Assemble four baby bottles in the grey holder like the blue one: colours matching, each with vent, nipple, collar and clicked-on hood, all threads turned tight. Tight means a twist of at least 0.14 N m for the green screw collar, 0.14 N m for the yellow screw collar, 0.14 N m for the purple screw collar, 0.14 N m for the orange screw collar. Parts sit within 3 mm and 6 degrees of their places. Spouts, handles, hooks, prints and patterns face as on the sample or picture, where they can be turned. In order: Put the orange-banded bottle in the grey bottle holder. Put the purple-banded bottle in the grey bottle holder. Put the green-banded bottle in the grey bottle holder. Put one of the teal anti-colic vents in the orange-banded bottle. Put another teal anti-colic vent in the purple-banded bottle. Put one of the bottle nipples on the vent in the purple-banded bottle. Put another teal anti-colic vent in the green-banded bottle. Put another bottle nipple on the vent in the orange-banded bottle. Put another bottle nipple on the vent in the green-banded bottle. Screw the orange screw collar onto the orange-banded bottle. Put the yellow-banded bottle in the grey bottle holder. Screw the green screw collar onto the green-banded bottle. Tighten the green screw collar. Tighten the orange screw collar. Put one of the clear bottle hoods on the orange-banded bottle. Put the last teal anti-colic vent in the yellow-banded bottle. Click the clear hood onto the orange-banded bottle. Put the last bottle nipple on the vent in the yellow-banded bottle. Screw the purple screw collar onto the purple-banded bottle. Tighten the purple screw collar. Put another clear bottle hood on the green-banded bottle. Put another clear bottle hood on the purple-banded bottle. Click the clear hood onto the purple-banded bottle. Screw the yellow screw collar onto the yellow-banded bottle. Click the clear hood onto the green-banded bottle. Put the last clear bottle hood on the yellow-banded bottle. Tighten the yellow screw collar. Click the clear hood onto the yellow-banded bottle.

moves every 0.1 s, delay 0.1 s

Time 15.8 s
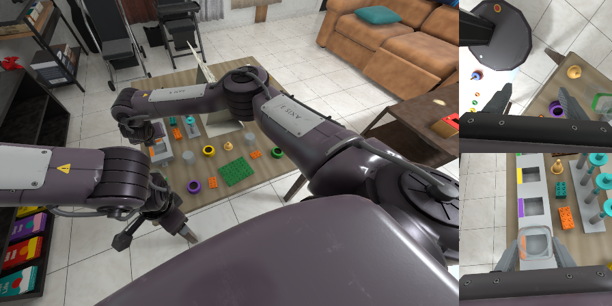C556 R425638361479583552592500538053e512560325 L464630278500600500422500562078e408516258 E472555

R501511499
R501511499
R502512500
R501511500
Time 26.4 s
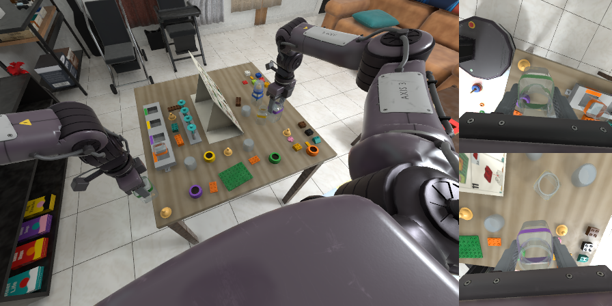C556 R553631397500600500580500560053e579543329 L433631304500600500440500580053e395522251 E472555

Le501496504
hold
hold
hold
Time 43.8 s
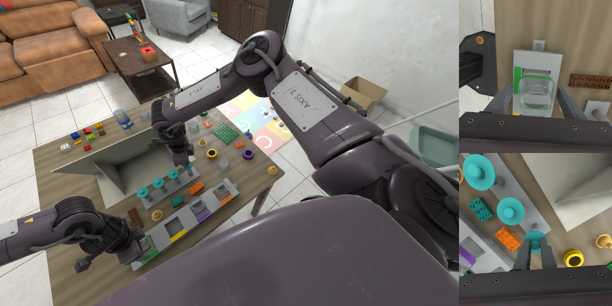C556 R458656341500600500489500599015e520544329 L429664266500600500439500579074e379554228 E472555

R504456497500505500500 L502463500e499480494
R515451491500507500500 L500459508500506500500e500476498
R532457480500508500500 L497466521500515500500
R545467472499508500500 L494477536500522500500
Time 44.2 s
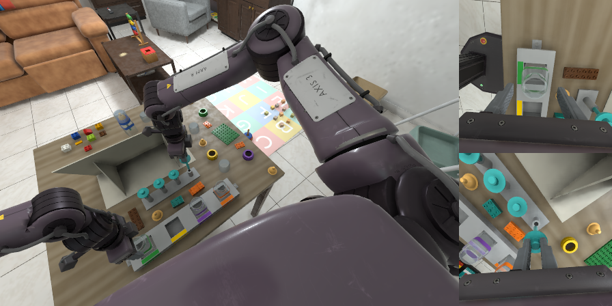C556 R462638338500600501498499600015e532533332 L428650269500600500446500584059e379546228 E472555

R550474468499508500500 L492487548500525500500
R552481466500508500500 L490494554500526501500
R553486465500507500500 L488497555500526500500e517492536
R544494470499506500500 L489501553500526500500e519494536
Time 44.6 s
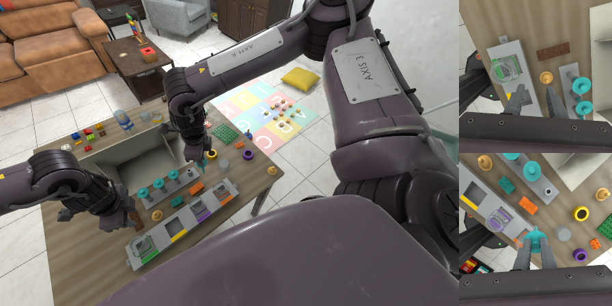C556 R483627324500600501510499600015e554528332 L424645290500600500481500598036e384542241 E472555

R528505481 L490506549501525500500e520499534
R514510490 L492511538501519500500
L494514521501509500500
R500501498500500499500 L497512508
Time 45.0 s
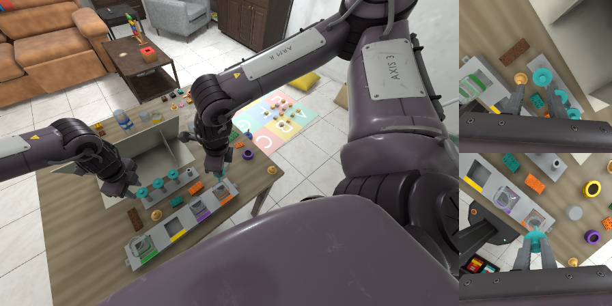C556 R494628317500600500514500599015e559529332 L419647310500600500512500599036e390542252 E472555

hold
hold
R501499498
hold
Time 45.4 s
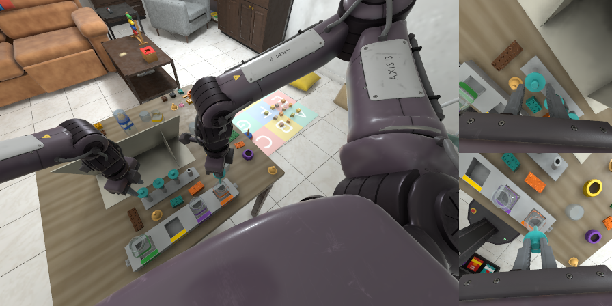C556 R494628317500600500514500599015e559529332 L419650311500600500513500599036e391543252 E472555

hold
hold
R499500499 L499500498
hold
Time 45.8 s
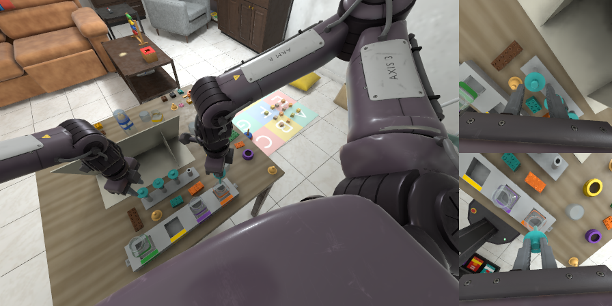C556 R494628316500600500514500599015e559529332 L419650311500600500513500599036e391543252 E472555

hold
hold
R501507499 L501503499
R502516499e495507503 L501508499
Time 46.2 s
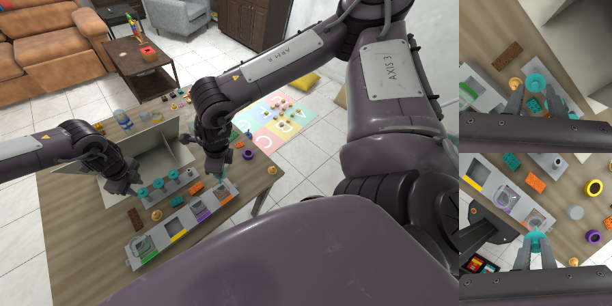C556 R494629317500600500514500599015e559529332 L419650311500600500513500599036e391543252 E472555

R501527499e492512505 L501512499
R501536499e489518506 L501514499
R501539499e488521506 L500513499
R500536499e489520505 L500509499
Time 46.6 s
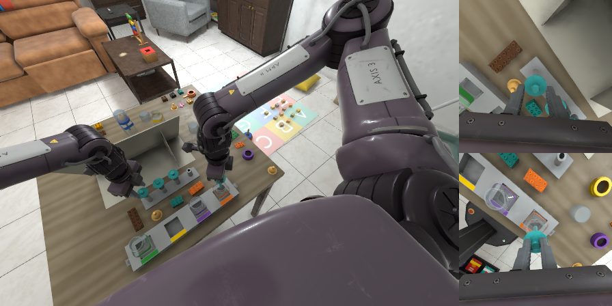C556 R494642316501600500514500599015e554537334 L419656310500600500513500599036e392546254 E472555

R500526498 L501504499
R501515498
R501506499 L501499499500500501500
hold
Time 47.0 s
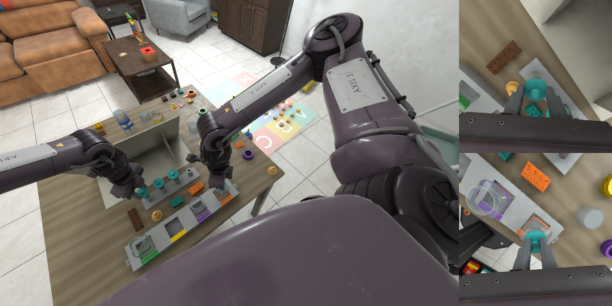C556 R494653316501600500514500599015e552541335 L419658311500600500513500599036e392547254 E472555

hold
R500500499500500500517 L500499499500500500476
hold
hold
R501500499
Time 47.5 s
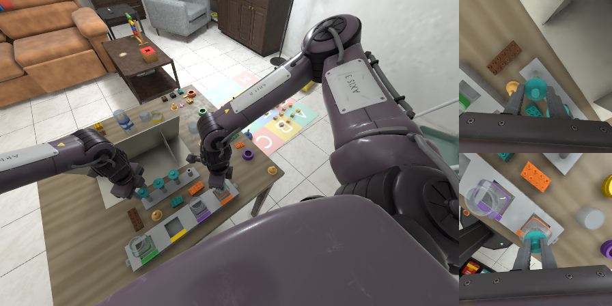C556 R494653316500600500514500599015e552541335 L419658311499600500513500599036e392547254 E472555

hold
hold
hold
hold
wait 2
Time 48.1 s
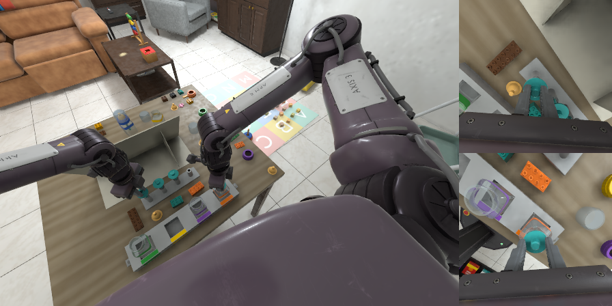C556 R494653316500600500514500599032e552542335 L419658311499600500513500599015e392547254 E472555

hold
R500490500500500500503 L500490499500506500500
R499480502500500501500 L500478499500514500500
R495477513501500505500 L502463499500522500500
R490481527501500508500 L507454498500529500500
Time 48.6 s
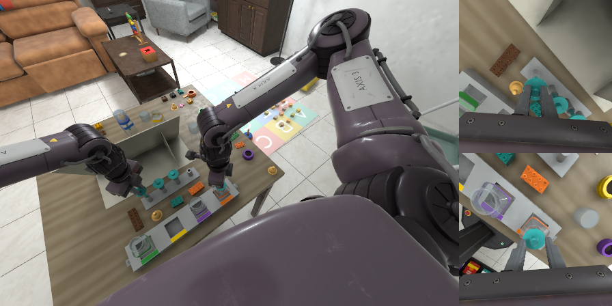C556 R493646319497600500514500599035e556538334 L419649310500600500532500595015e392541253 E472555

R485493542502500511500 L523455495500534500500
R480506553502500513500 L541464491499537500500e513472506
R479513558502500514500e513521501 L553474490499538500500e519476513
R480515559502500514500e509523501 L558480488500539500500
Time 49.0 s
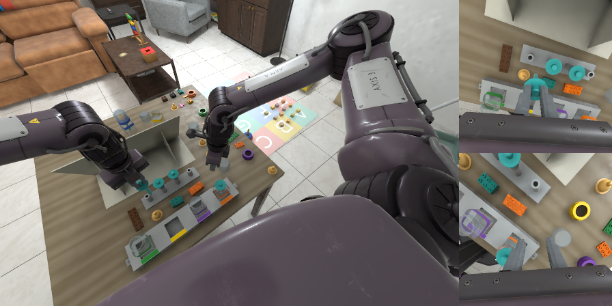C556 R484647341479598503514500599035e564542334 L435632308500600500577500564015e396528254 E472555

R480515558502500514500 L560483487500539500500
R478514557502500514500 L560485486500539500500
R478514556503500514500 L559488487500538500500
R479515556503500514500 L554494487499534499500e533490521
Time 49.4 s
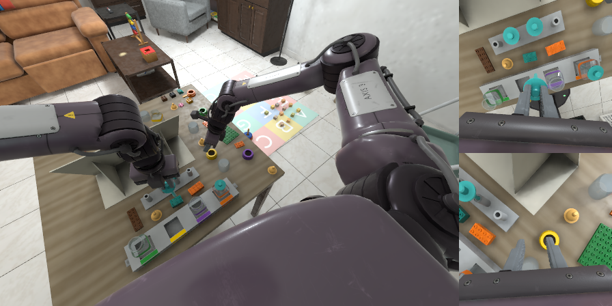C556 R475653367460591505514500599035e562550335 L461625302499600501600501509015e408522262 E472555

R479518553502500514500 L538503490499522499500e525497517
R481521547502500512500 L520510495500509499500
R486521530502500508500 L507508497
R491517514 L501502498
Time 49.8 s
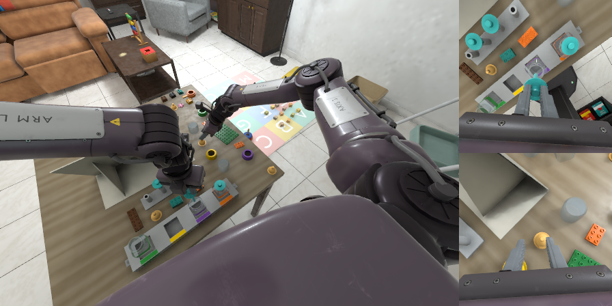C556 R468663386445583507513500599035e552562334 L472629299500600500599500488015e415522267 E472555

R496509503 L500499498501500500500
hold
L500499498500500500500
hold
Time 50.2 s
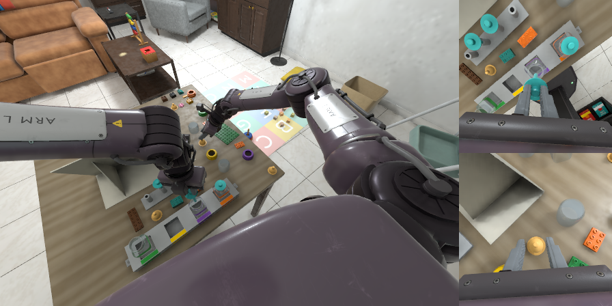C556 R467665388444583508513500599035e550565334 L472628299500600500599500488015e416522267 E472555

hold
L499500499
R499499498
R499499497 L499500498
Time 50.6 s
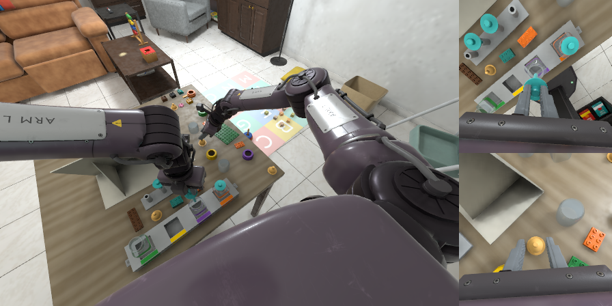C556 R467665388444583508514500599035e550565334 L472629299500600500599500488015e416522267 E472555

hold
hold
hold
R500503498 L500506499
R500507498 L500516498
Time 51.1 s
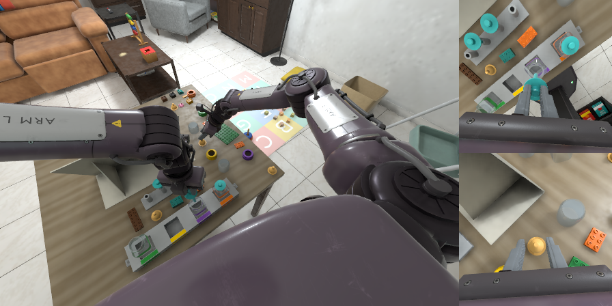C556 R467666388444583508514500599035e550565334 L472629299500600500599500488015e416523268 E472555

R500512498 L500528498
R499514498 L500536499
R499512498 L500538499
R500509498 L499535498
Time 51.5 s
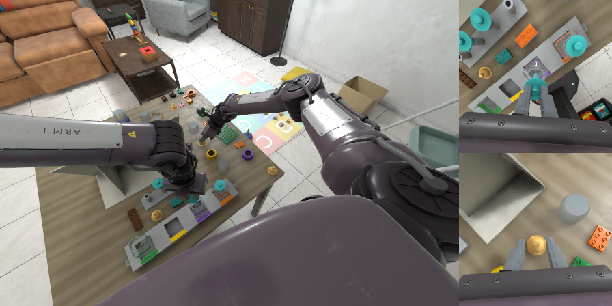C556 R467671387444583507513500599035e547569333 L472642299500600500599500488015e418532272 E472555

L500525498
R500500498 L500515498
L499507499
hold
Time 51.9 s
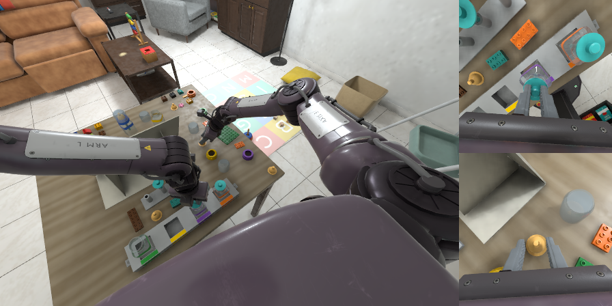C556 R467673387444583508514500599035e547570333 L472653299500600500599500488015e419538274 E472555

hold
R500499499500500500474 L500500499500500500517
hold
hold
